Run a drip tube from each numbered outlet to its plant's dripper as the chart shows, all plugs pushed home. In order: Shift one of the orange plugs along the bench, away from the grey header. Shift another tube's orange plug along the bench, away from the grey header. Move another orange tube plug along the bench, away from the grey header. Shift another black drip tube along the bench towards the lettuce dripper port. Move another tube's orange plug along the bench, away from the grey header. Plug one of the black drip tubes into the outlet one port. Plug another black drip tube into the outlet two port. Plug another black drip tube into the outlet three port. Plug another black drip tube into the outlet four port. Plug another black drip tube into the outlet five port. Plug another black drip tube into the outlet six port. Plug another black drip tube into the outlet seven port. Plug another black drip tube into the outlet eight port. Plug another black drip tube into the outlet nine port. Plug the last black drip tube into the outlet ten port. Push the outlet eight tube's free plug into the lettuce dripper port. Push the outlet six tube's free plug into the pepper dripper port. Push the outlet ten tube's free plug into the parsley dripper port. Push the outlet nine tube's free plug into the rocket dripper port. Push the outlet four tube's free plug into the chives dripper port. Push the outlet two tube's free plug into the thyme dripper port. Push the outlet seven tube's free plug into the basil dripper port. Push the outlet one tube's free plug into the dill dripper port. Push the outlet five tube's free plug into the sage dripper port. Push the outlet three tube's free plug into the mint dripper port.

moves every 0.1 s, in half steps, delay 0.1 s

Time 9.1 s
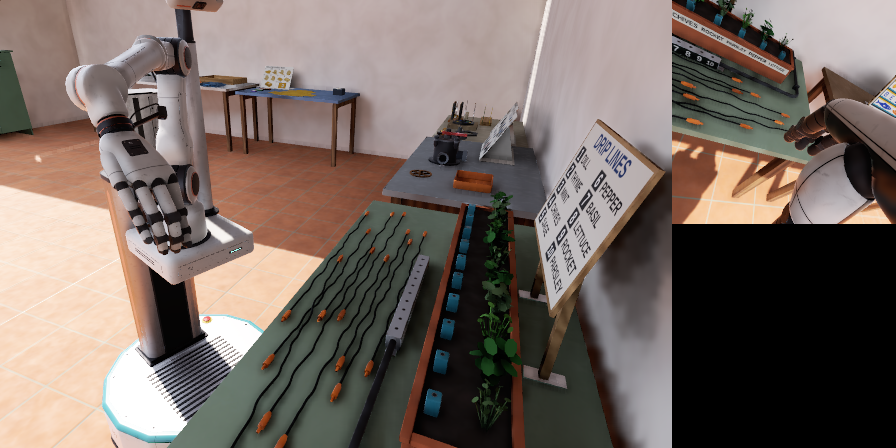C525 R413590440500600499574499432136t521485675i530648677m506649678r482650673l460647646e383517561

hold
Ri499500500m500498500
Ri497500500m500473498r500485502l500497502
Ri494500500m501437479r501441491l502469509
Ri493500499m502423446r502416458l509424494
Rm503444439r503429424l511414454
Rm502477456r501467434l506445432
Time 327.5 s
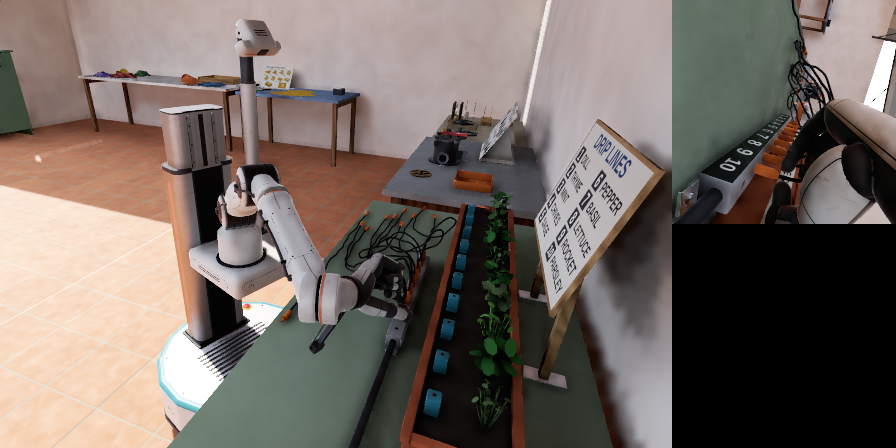C525 R544636440588545514485499599004t524548654i525586657m509562605r486557594l470555584e453585491

Rt500504500i500495500
Rt500505500
Ri500494500
Rt500503500i501494499
Rt500503500i501494499
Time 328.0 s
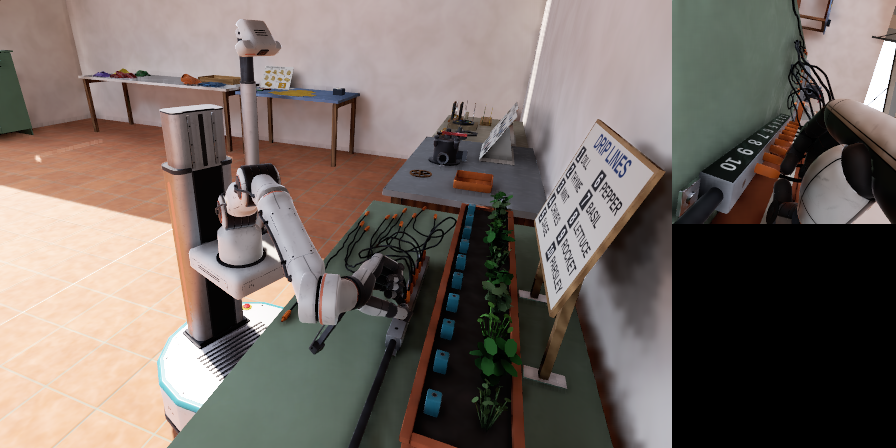C525 R544636440588545514485499599000t524552655i526581657m509561605r486557594l470555584e453585491

Rt500503500i501494500
Rt500504500
Rt500504500i500494499
Rt500505499i500499499
Rt501505497i501494497m500500499r500500499l500500499
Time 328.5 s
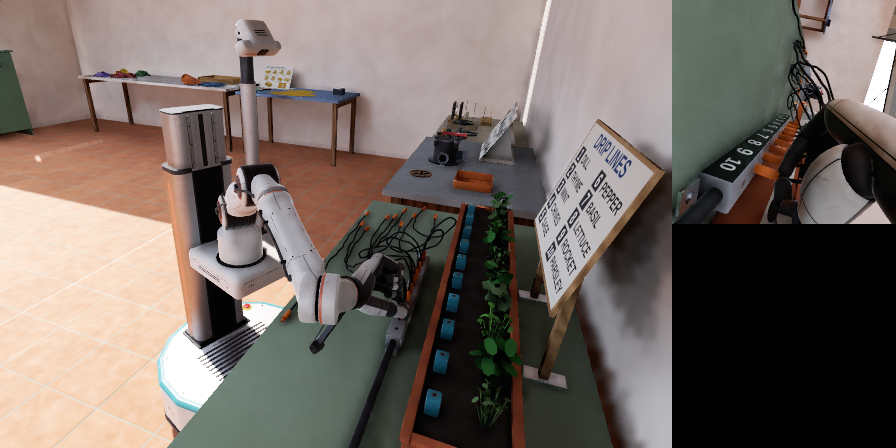C525 R544636440588545514485499599000t524554656i526576658m509561605r486557594l470555584e453585491

Rt501508496i502491495m500500495r500500496l500500496
Ri502490495l501500496
Rm500500495r500500496l501501496
Rt501504498i501495498m500500495r500500496l501501496
Rr500500496
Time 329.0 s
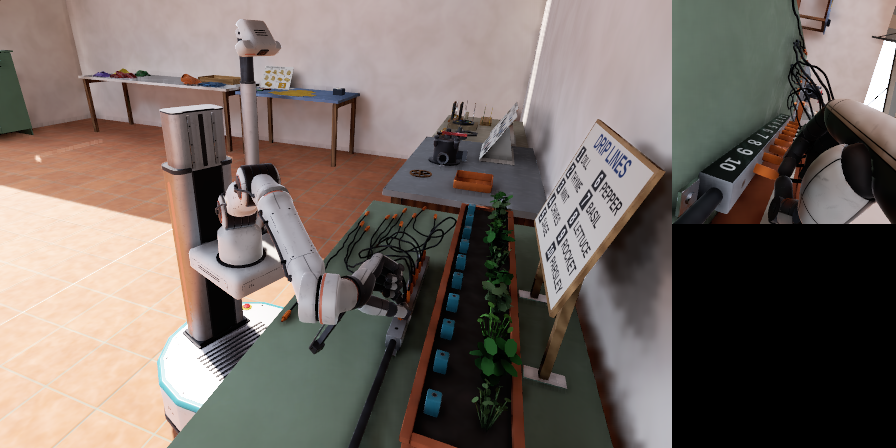C525 R544636440588545514485499599000t524556655i527575657m509562600r486557589l470556580e453585491

Rm500501497r500501497l500501498
Rr499502498
Rm500501500r499501500l500500501
R500502502498504500500m500500502
R500504502498510500500r500500502
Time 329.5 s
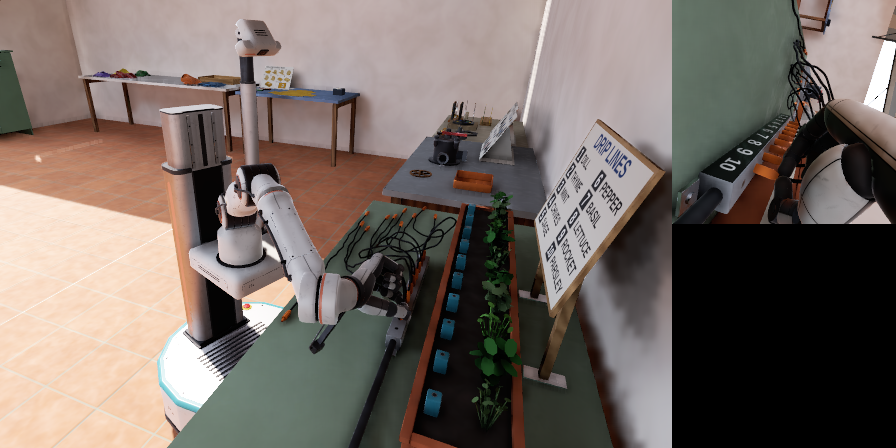C525 R544636440588545513485499599000t524555655i527575658m509563596r486558586l469557578e453585491

R500508502500504500500i501494497m500499502l501500501
R500510500500490500500t501505497
R500510500500482500500i500495497
R500510500500482500500
R500508500502494500500i501494497
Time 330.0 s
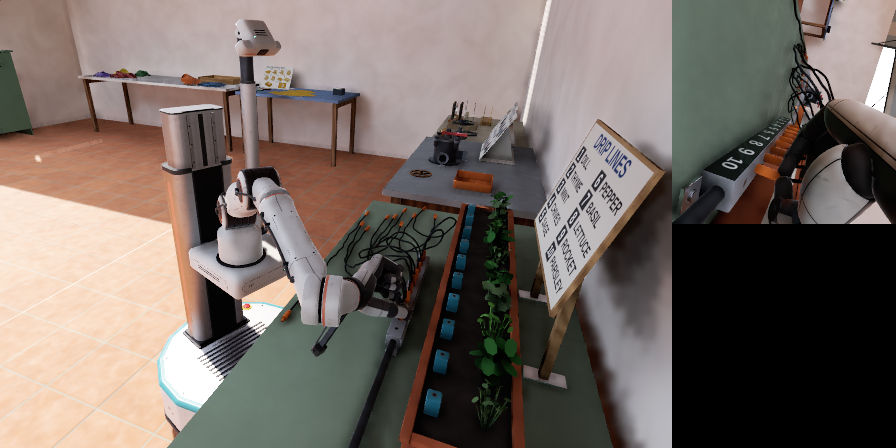C525 R544636440588545517480500598000t524555655i526575657m509562598r486558587l470557579e454587490

R500502502502510500500t501506498i501493497
R500500502500514500500t501507497m500501499r500500499l500500499
R500502502i501492496
R500502502500502500500t501506498i501493497m500501499
Rt501507497r500501499
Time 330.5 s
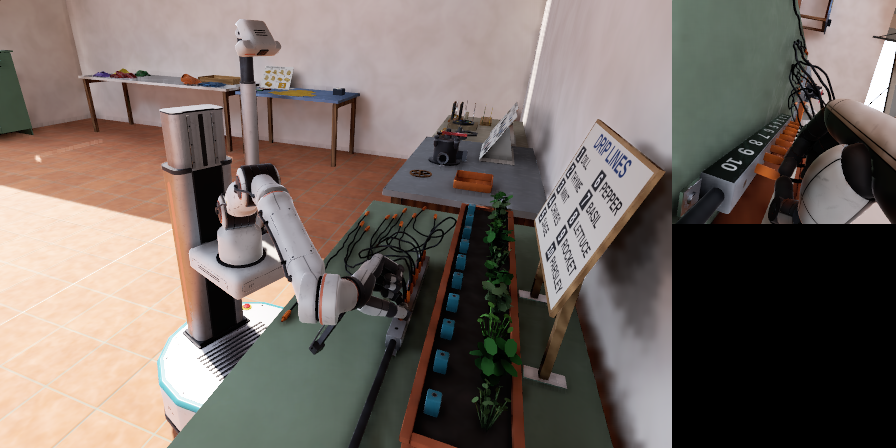C525 R544636440588545513485500599000t524556654i526575657m509562597r486558586l469557578e453585491

Ri501492496m500500499
Rt501505497i501494497m500499500l501500500
Rt501500498i500501498m499500503r500500503l501500502
Rt500494500i499508499m499499507r500501505l500500502
Rt501493501i499510500m499500508l500499502
Rt501493501i499509500m500499505r500500503l500500502
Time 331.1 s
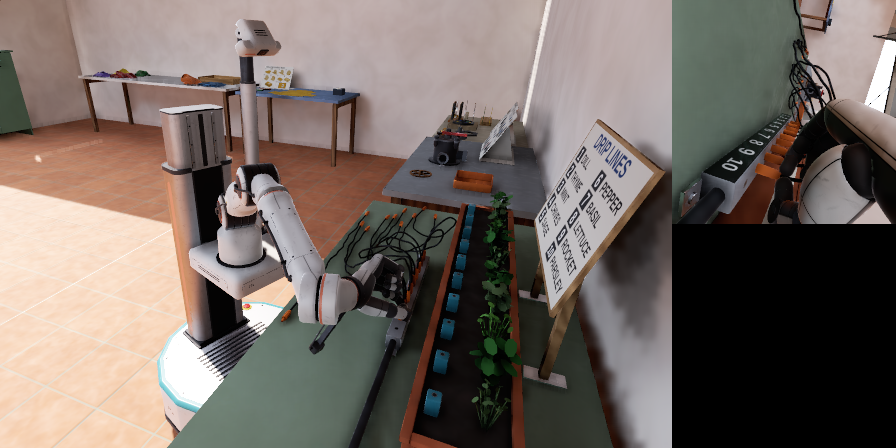C525 R544637440588546513485500599000t524552654i526580656m509562602r486559589l469557580e453585492

Rt500496500i499504500m500500502r500499502l500500502
Rt500499500i500501500m500500501l501500502
Rr500499502l501500502
R486494499l501500502
R468488497r500499501l500499502
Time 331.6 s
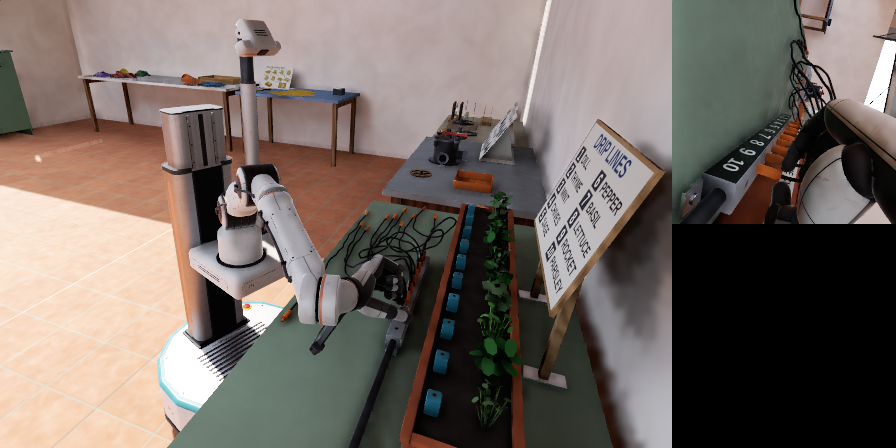C525 R543636440588545513485500599005t525548655i526586656m509562606r486558593l470556583e453585492

R456476495r500499501
R458464495
R455458501498496508500
R449462512494492521500
R447470520489488532500
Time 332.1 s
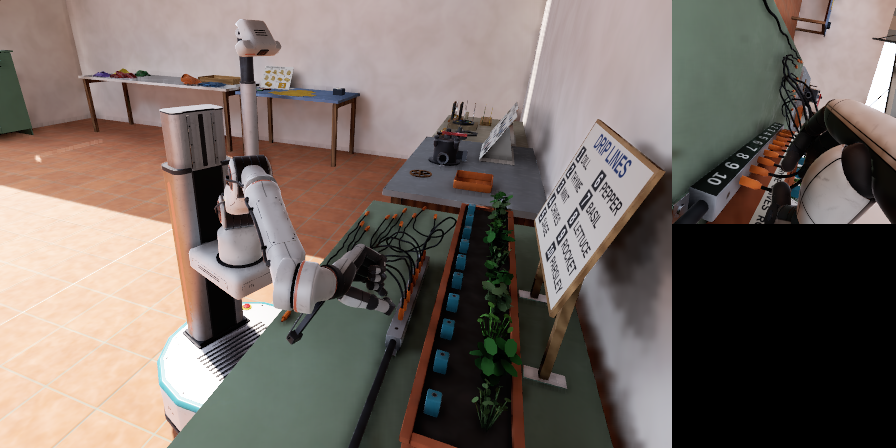C525 R530628440585551514483501599005t525548655i526586656m509562606r486557594l469555584e447578494

R446484525486486538500
R445496527485486542500
R445498529485488544500
R447500530483488541500
R447500530483486543500
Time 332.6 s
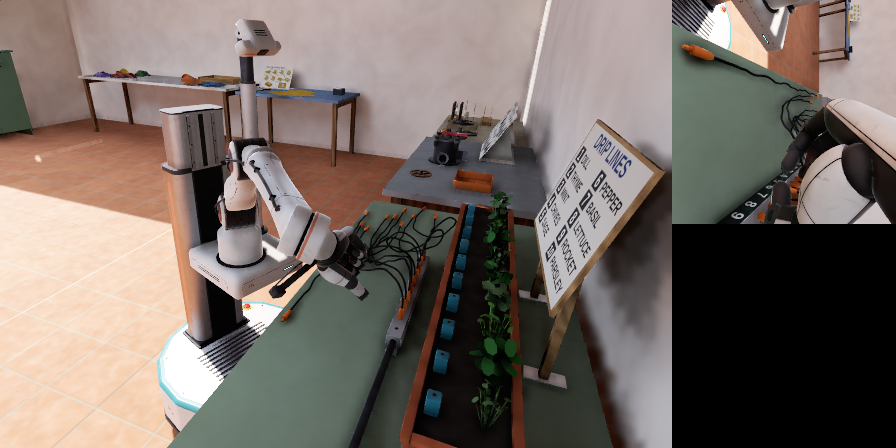C525 R514628446560579511472508596005t525548655i526586656m509562606r486557594l469555584e447569503

R447502530483484543500
R449504530483484541500
R451506529481482541500
R454508527481480541500
R458510524484480539500
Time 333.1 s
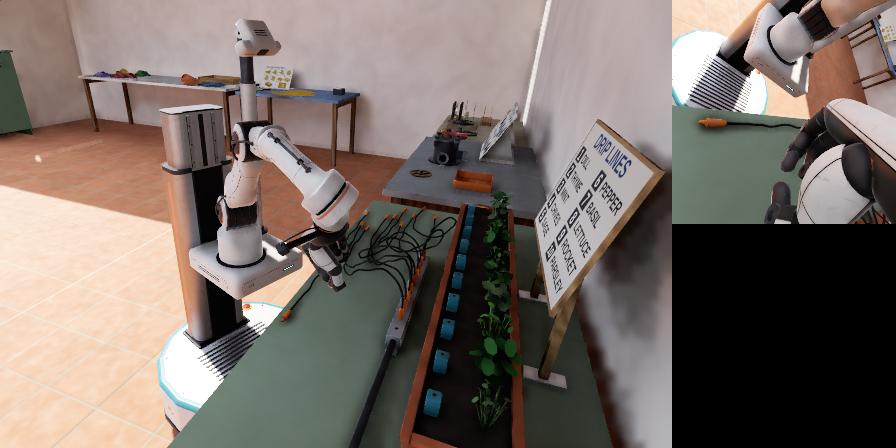C525 R500630452530595502456512589005t525548655i526586656m509562606r486557594l469555584e449563512

R461514522484478538500
R465514523482476537500
R467516520482474535500
R472516517485472534500
R476518517485470532500
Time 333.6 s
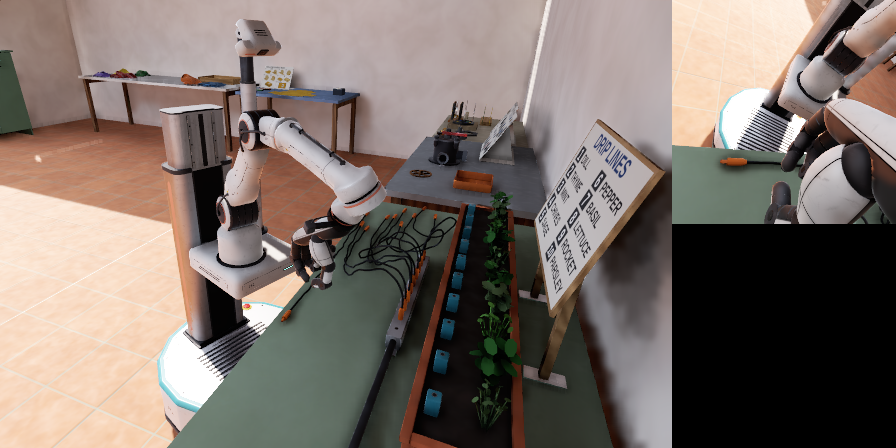C525 R488635456500599489435508575005t525548655i526586656m509562606r486557594l469555584e451558522

R478518516483468531500
R476518516482468529500
R479520514480468527500
R479518514479468524500
R479520514479470522500
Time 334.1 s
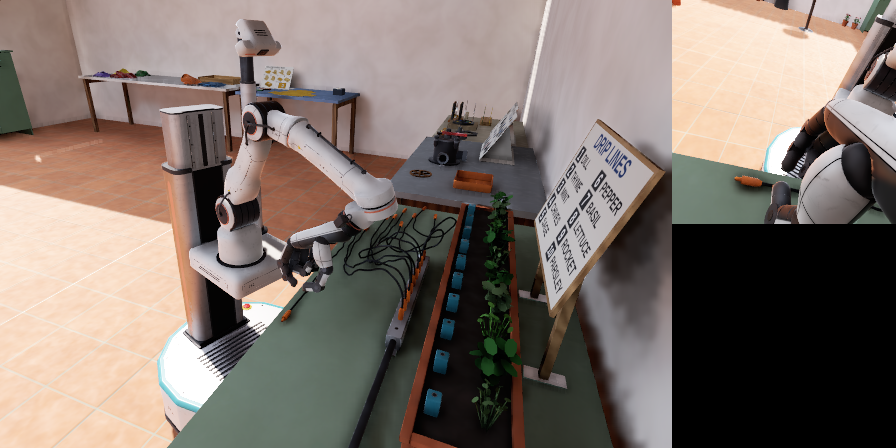C525 R481640458481593469415500552005t525548655i526586656m509562606r486557594l469555584e452554531

R479524512480472518500
R485532505487480514500
R492538500494490507500
R497530495
R498514498
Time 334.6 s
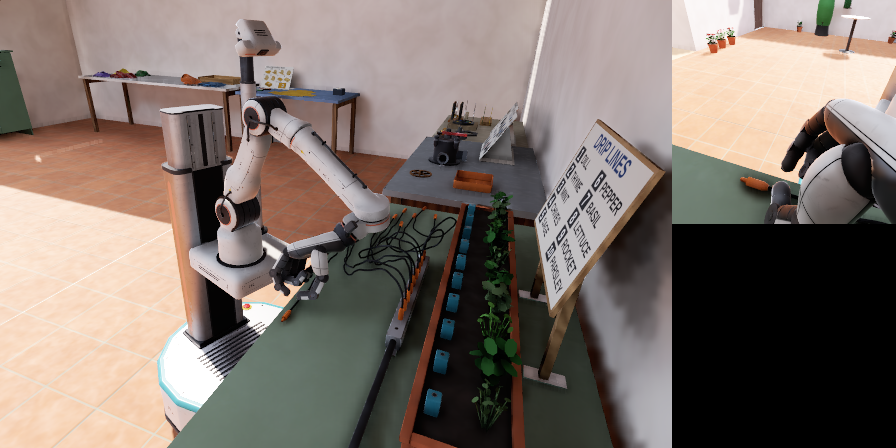C525 R477649459477585453407494536005t525548655i526586656m509562606r486557594l469555584e452552537

hold
R498498502
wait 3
R498498500
hold
hold
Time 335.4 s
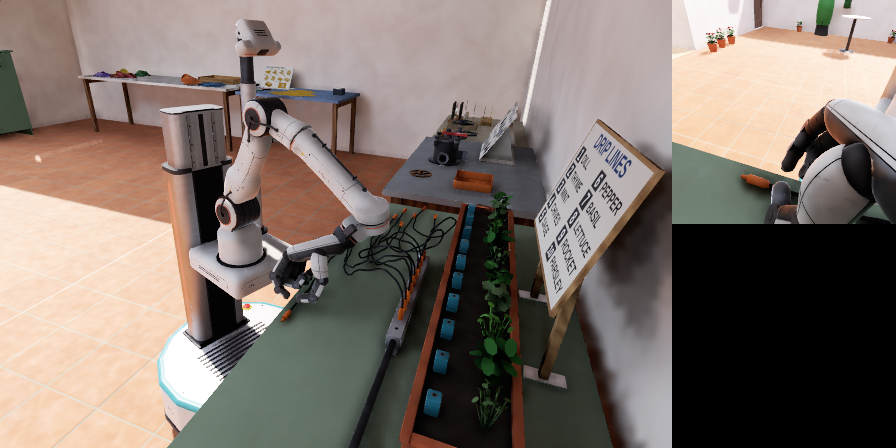C525 R477649458477586454407494536005t525548655i526586656m509562606r486557594l469555584e452552537

R496500497
R493504486
R487510475
R484514468498502500500
R486514469
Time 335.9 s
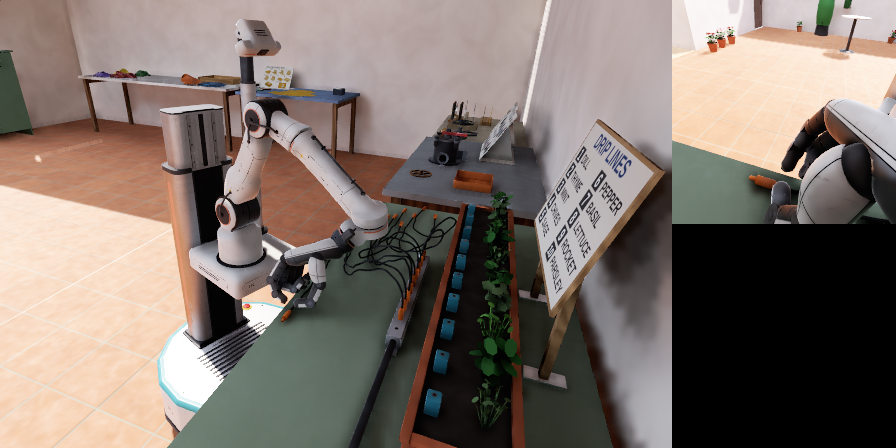C525 R475651455477586454407494536005t525548655i526586656m509562606r486557594l469555584e453552535

R490514480
R494512491
R496512499
R498514502
hold
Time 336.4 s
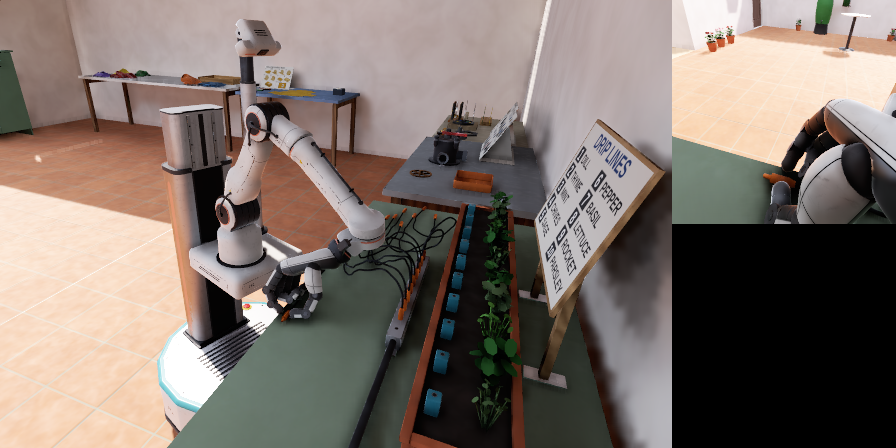C525 R474655451476585454407495537005t525548655i526586656m509562606r486557594l469555584e454554532

hold
Rt498499501
hold
Rt499501501i500498500
Rt499503501i500495501
Ri500495500
Rt499504500i500495500
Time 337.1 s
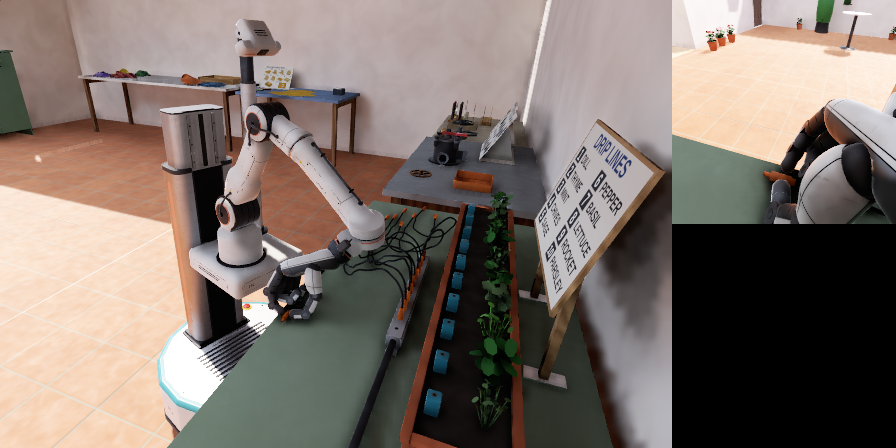C525 R474655451477585453407495537001t526550654i526583657m509562606r486557594l469555584e454554532

Ri501494499
Rt499503500
Rt499500499i501498498m500500499r500500499l501500500
Rt499504497i500495496m500500496r500500496l501501497
Rt499502499i500498498m500499495l501501496
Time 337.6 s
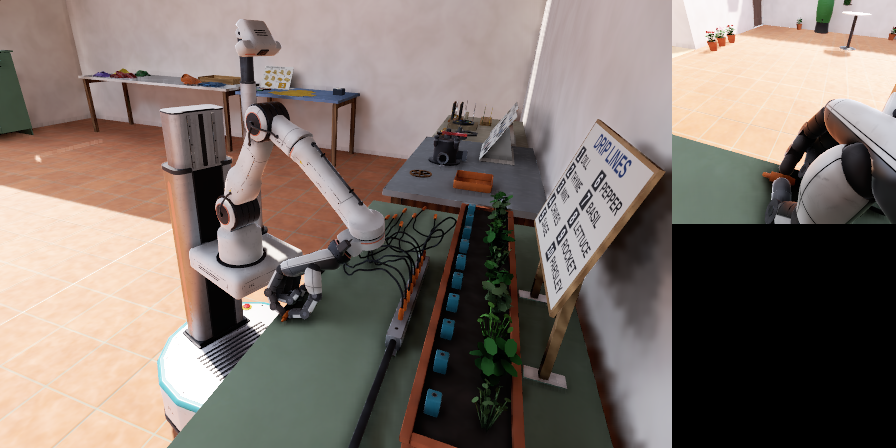C525 R474655451477585453407495537000t526552654i526580657m509562605r486557594l470555584e454554532

R498494502t499503499i500497499m500500496r500500496
R498486502m500501497r499501497l500500498
R498476500t500504499m500501497r499501497l500501498
R500468500t501505499i501496499m500500496r500501497l500501497
R500464500m500500496r500501496l501501497
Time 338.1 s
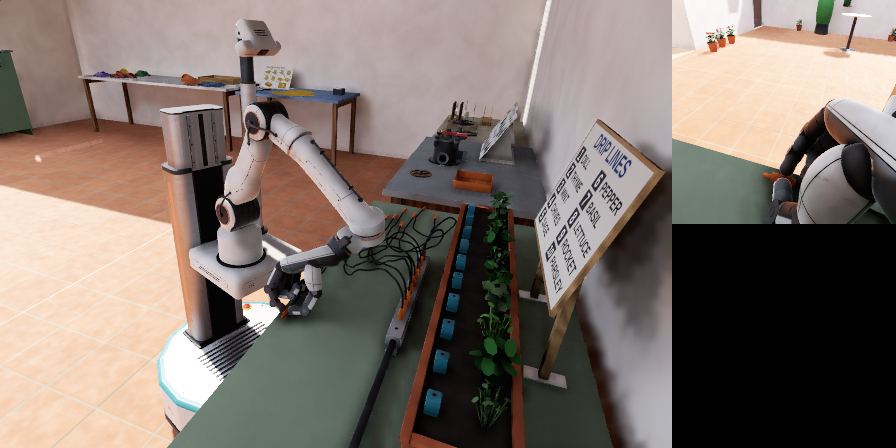C525 R474652450477585454407495537000t525552654i526579656m509562599r486558588l469557579e453554533

R498466500i501495498m500500496r500501496l501501497
R498472500m500500496r500501496l500501497
R498480502t501506497m500500496r500501496l500501497
Rt500505498m500501496l500501497
R500496500r499501497
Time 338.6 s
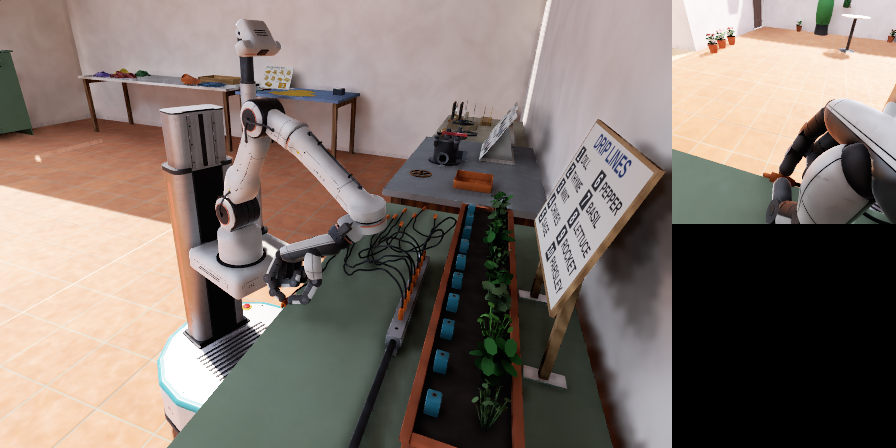C525 R474644451477585454407495537000t525552655i526579657m509562592r486559582l469559574e451552535

Rm500502498r499502498
Rt501505497l500500499
R498502502
R498516502
R498530502
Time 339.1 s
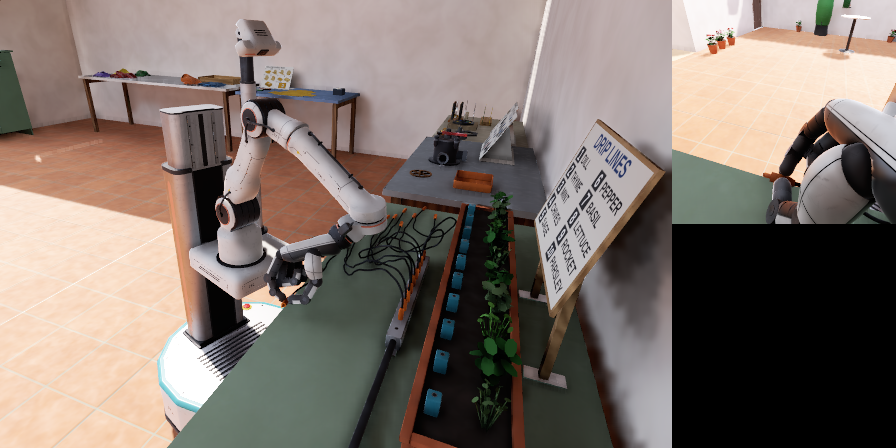C525 R474645451477585453407495537000t525552654i526579657m509564589r485561580l469559572e451552535

R498536502
R498532502
R498528502500500498500t501507497i501494497
R500522500t501508496i501493496
R498512502t501509496i501492496
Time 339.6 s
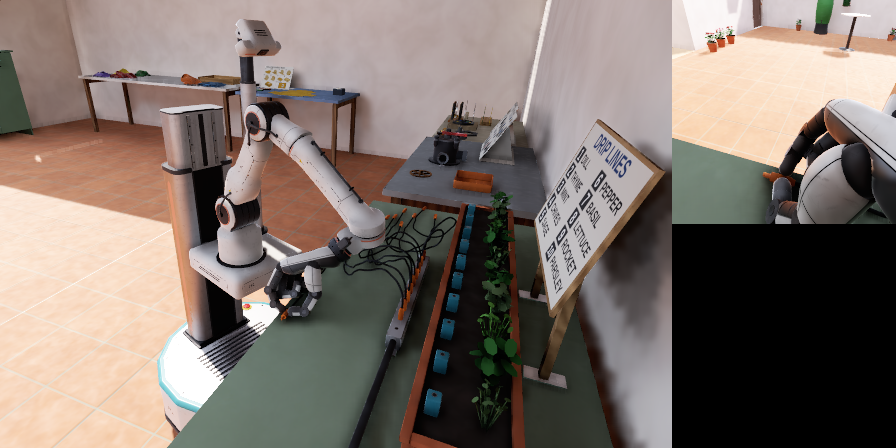C525 R474655451477585453407495537000t525552654i526579657m509564589r485561580l469559572e454554532

R498504502t501508496i501493497
Rt501509496i501492497
Rt502510495i502491496
Rt501508496i501493496
Rt500503499i500498499
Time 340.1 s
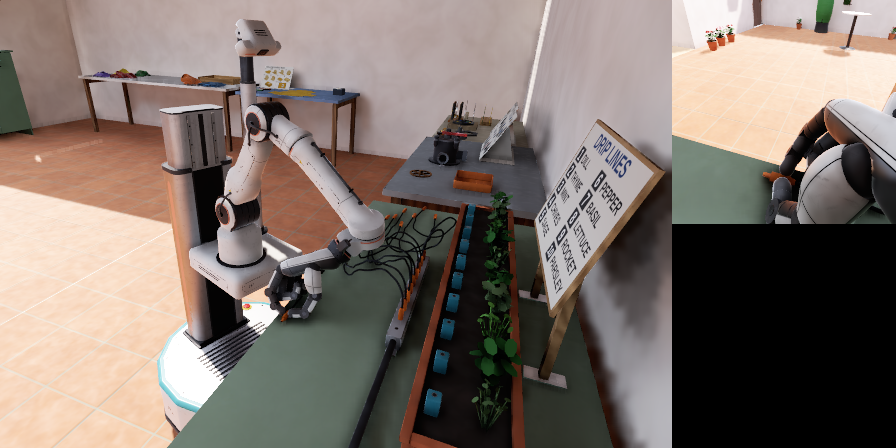C525 R474655451477585453407495537000t526552654i526579657m509564589r485561580l469559572e454554532

Rt500499500i500501500
Rt500498500
Rt500497500i500502500
Rt500497500i500503500
Rt499496500i499505500
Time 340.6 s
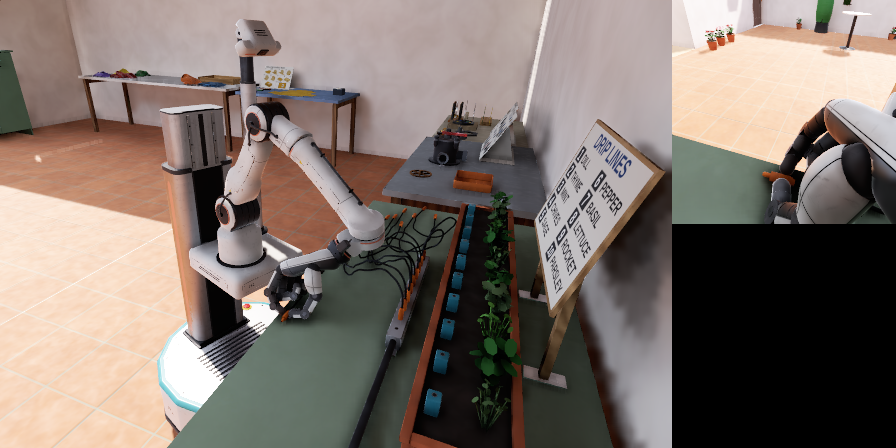C525 R474655451477586454407495537001t526551654i526580657m509564589r485561580l469559572e454554532

Rt499495500
Ri499502500
Rt499496501
R500498500
R500488502r501500500l499500500
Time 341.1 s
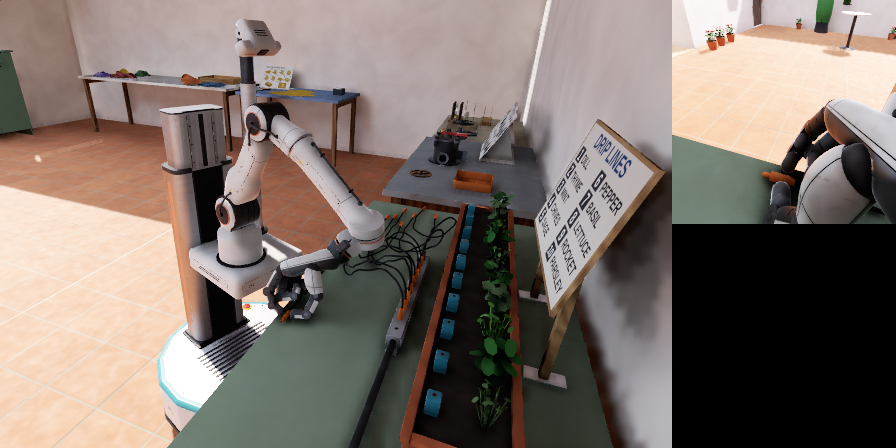C525 R474655451477586454407495537007t525546653i525585657m509564589r485561580l469559572e454554532

R501480504t500499501
R505478515t500502501i500501500m500499505r501498503l500499502
R508480528t500503500m500499508r499497509l502497507
R511484535m500499508r499499507l502498505
R512486533m500501506r499499504l502498507
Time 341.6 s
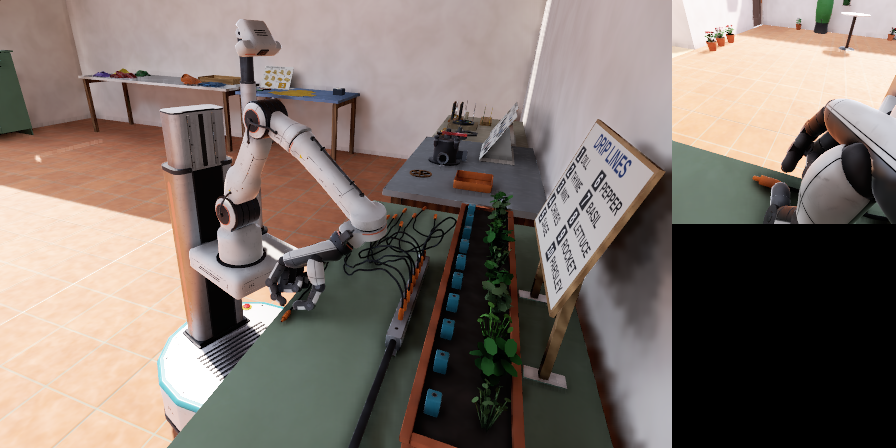C525 R475651455477586453407495537006t525547655i525586657m509563595r486558585l469557577e453553535

R508492520m500500503r500500503l501499506
R501496506m500500503l501499506
R498500500m500500503r500500503l500500503
Rt499500500m500500503r500500503
R498500498m500500503r500500503
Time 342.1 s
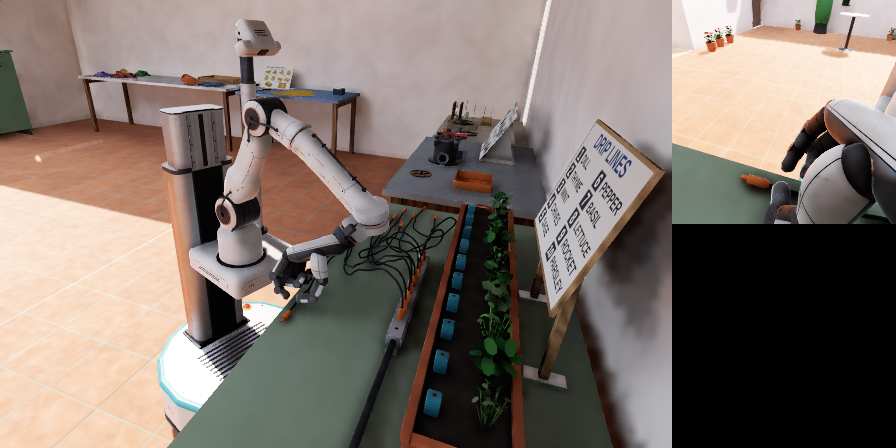C525 R477649458477585454407495537006t525547654i525586657m509563601r486558591l469555584e452552537

R493504486
R487510475500498500500m500499502r500499502
R484512468
R484512468500498500500m499499502
R488514477
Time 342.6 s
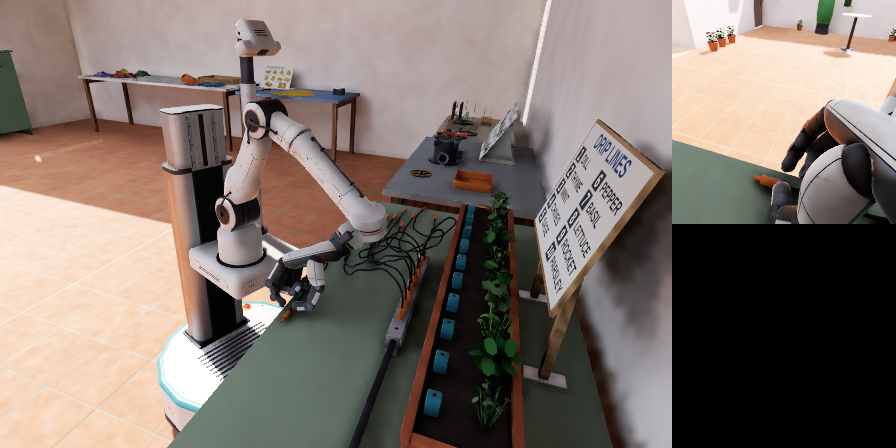C525 R475652453477586454407495536005t524548654i525586657m509562604r486557594l469556584e453553535

R494514491500498500500
R498514500
R498514502
hold
hold
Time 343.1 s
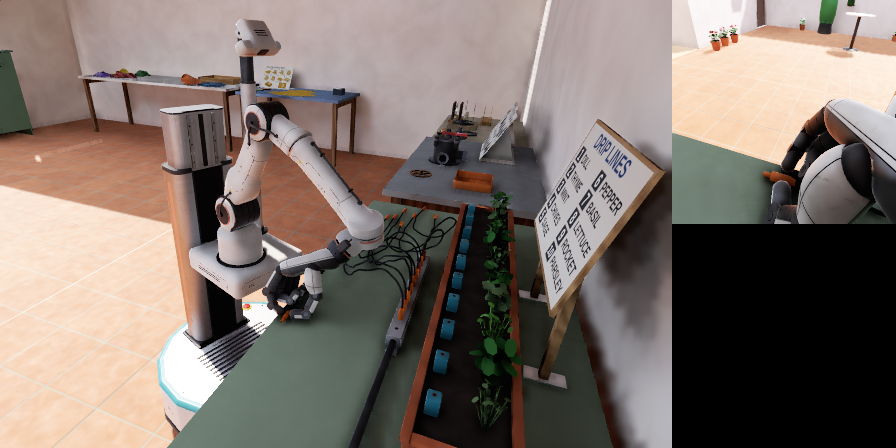C525 R474655450478586453407495535004t525548653i525586657m508562605r486557594l469556584e454554532

hold
Rt499503501i500495500
hold
Rt499503501i500495500
Rt499503501i501494500
hold
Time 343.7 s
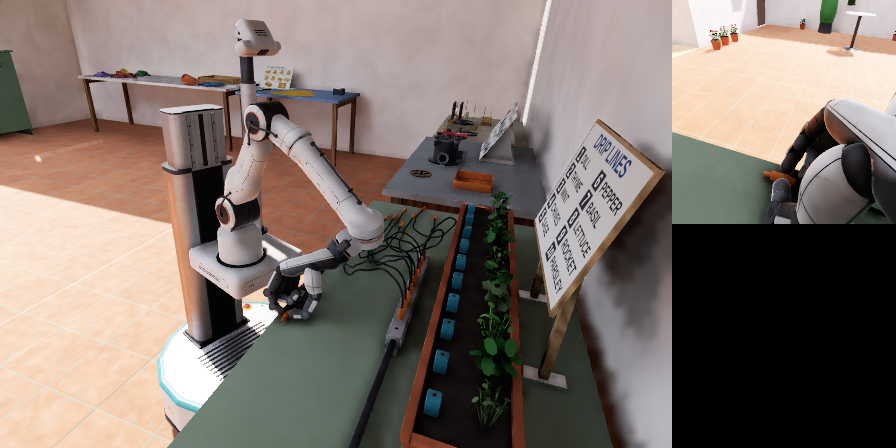C525 R474655450478586453407495535000t526551654i526581657m508561605r486557594l469556584e454554532

Rt498498501i500499500
Rt499502498i500497497m500501499r500500499
Rt499506497i501493495m500500496r500500496l501501496
Rt500510496i502489494m500500495
Ri502491496m500500495r500500496
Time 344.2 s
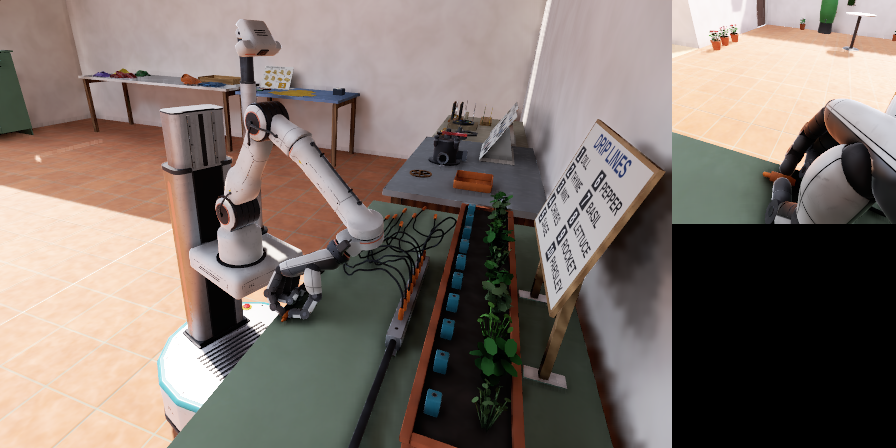C525 R474655450478586453407495535000t526552653i526578656m509562603r486557591l470556582e454554532

R498500502t500510496i502491496m500500495r500500496l501501497
R498492500m500500496r500500496l501501497
R498482500t500511496i501490496m500500496r500501496l501501497
R498470500t501509496i501492496m500500496r500501496l500501497
R498466502t500506498i500495498m500500496r500501496l500501497
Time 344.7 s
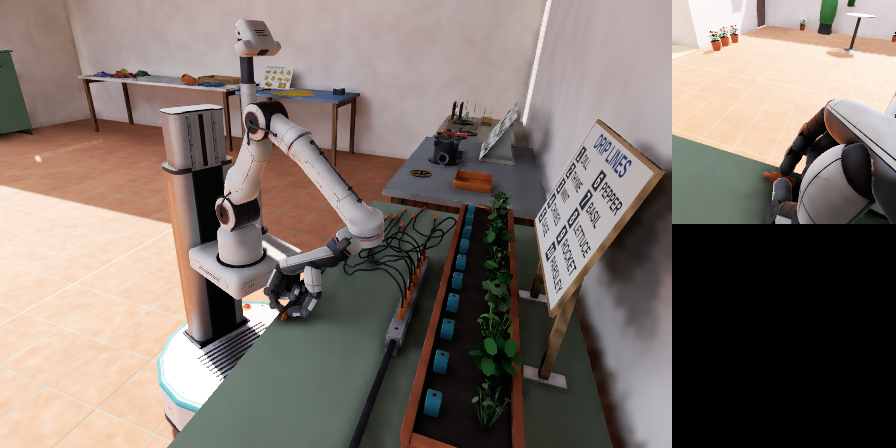C525 R474653450478586453406495535000t525552654i526578657m509562595r486557586l470558577e453554533

R500466502t501505498i501496498m500500496r500501496l500501497
R500470502t501506497m500501496r500501497l500501497
R498474500t501505497r499501497
R498484500m500502498r499502498
Rt501505498
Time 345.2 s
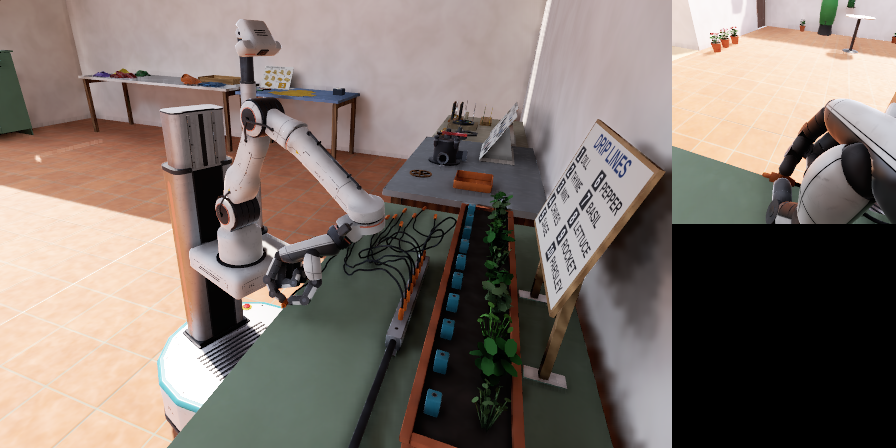C525 R473645450478586453406495535000t525552654i527578657m509563590r486559580l469559573e450552535

Rr500502499
hold
hold
R507494497503508496500
R518488493508516491500
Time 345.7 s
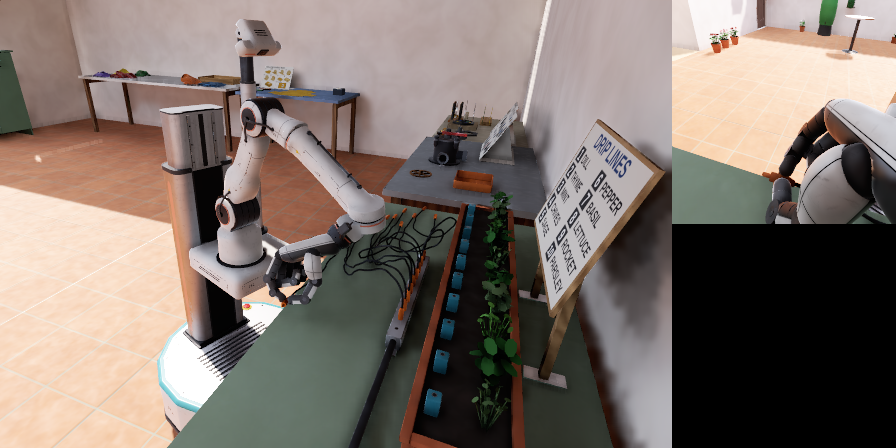C525 R474645451478586454407495536000t525552654i527578657m509564589r486560579l469559572e450552535

R527484489511524484500t501506497
R531482486512530480500t501507497i500495498
R536480485513534478500t502508496i501494497
R536478483511534476500t501509496i501493497
R538476483510534473500t502510495i502492496
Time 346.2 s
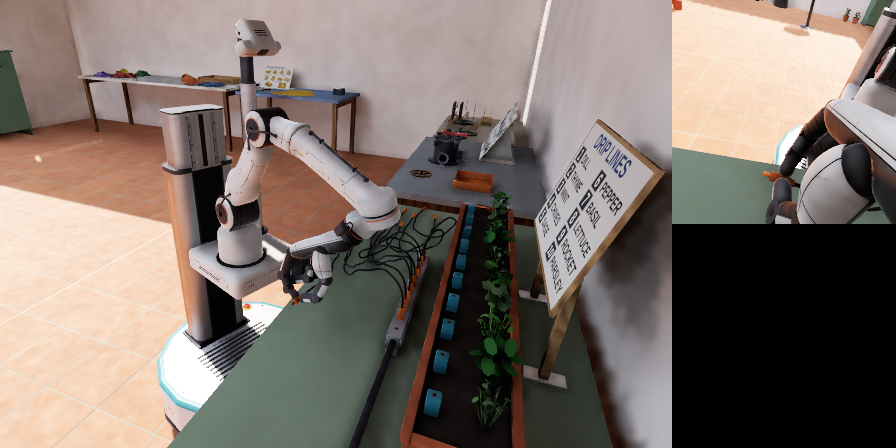C525 R483640448482593469419504559000t525552654i526578657m509564589r486560579l469559572e455557526

R538478485510534471500t502512494i502491495
R540478484508534471500
R541476482506534471500i501490495
R542476484507530469500
R544476483507528465500
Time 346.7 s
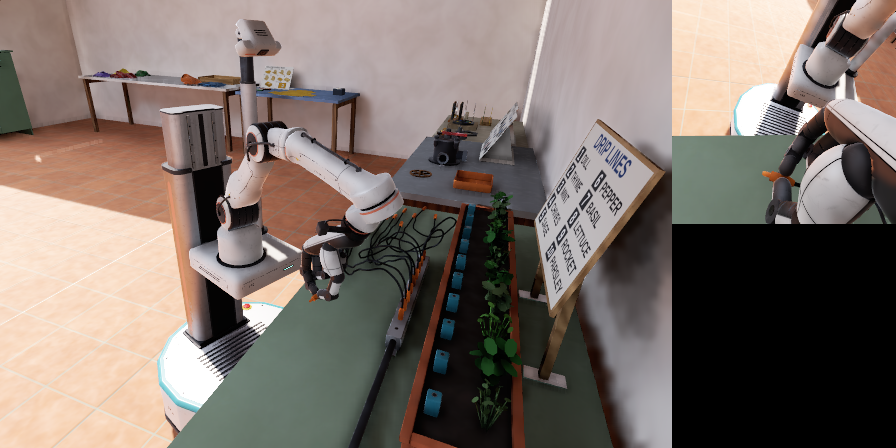C525 R496634444500598482447516584000t526552654i526578657m509564589r486560579l469559572e457565514

R547478481508526463500
R549480480510524461500
R549482480513518458500
R545484481515512458500
R545486481517510457500
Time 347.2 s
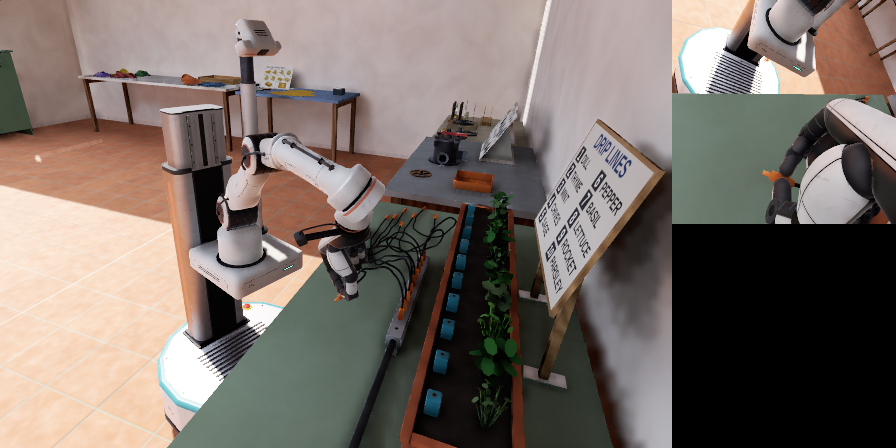C525 R511629440530595491471518594000t526552654i526578657m509564589r486560579l469559572e455571505

R545488481517508457500
R543492480517504457500
R542494482519502457500
R541496482519502457500
R541496482519502457500
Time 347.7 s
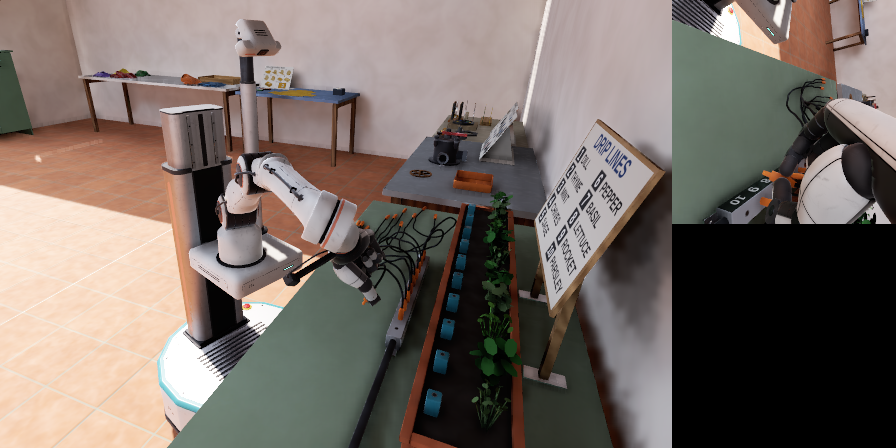C525 R524627436560580504480510597000t526552654i526578657m509564589r486560579l469559572e453579496

R541494482519502457500
R539496481519504457500
R536498483519506459500
R533504487516506464500
R520518492509504475500
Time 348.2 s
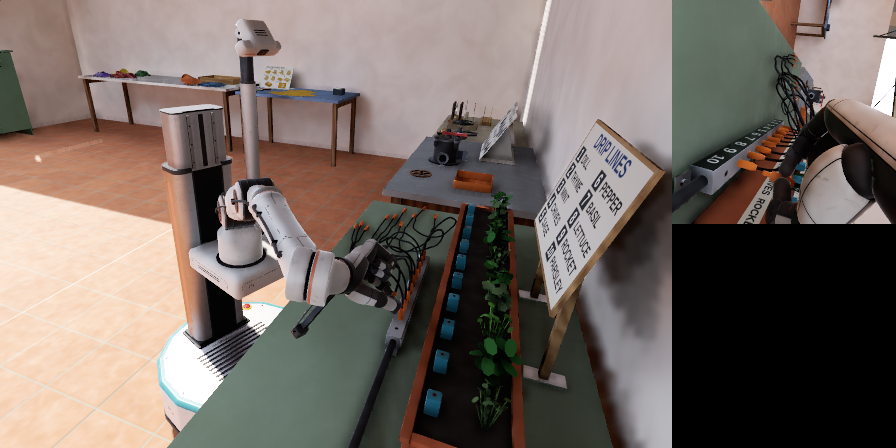C525 R537625432586549515484497599000t526552654i526578657m509564589r486560579l469559572e452595485

R509530498
R502520500
R500506502i501492497
Rt502511495i501493498
Rt502507497i501496499r499501499
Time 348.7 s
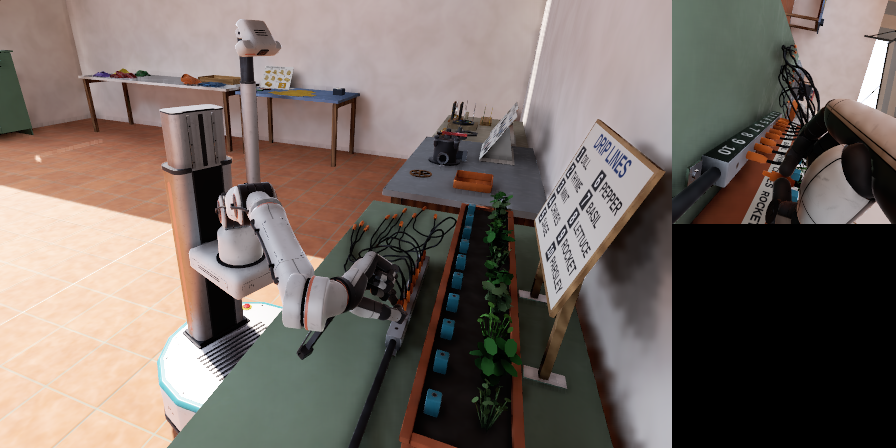C525 R539629431588545515485497599000t526552654i526578657m509564589r486560579l469559572e452595485

Rt501506497
R500498502500500498500
hold
hold
hold
